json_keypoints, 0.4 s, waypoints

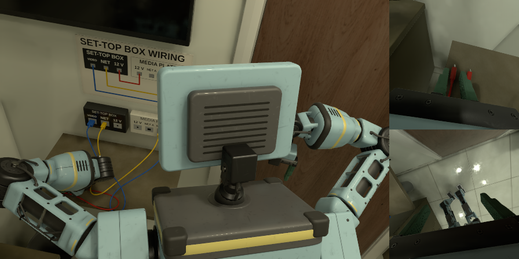R 311 -206 243, 1 0 -100, -42 -91 0, 110. L 483 456 36, 24 73 -65, 95 -32 -1, 24. Base. Camera -306 238 1010, 72 -22 -66, -19 -98 11
{"right": {"points": [310.1, -206.4, 363.3, 338.3, -147.3, 243.6, 283.6, -265.2, 243.1]}, "left": {"points": [454.2, 369.2, 113.3, 503.5, 449.4, 35.7, 462.1, 463.3, 36.0]}, "base": [0.0, 0.0, 0.000]}

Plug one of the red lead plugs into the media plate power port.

{"right": {"points": [310.3, -206.7, 363.2, 338.4, -147.6, 243.5, 283.7, -265.5, 243.0]}, "left": {"points": [455.0, 377.1, 91.5, 505.2, 456.7, 13.9, 463.9, 471.1, 14.3]}, "base": [0.1, -0.1, 0.000]}
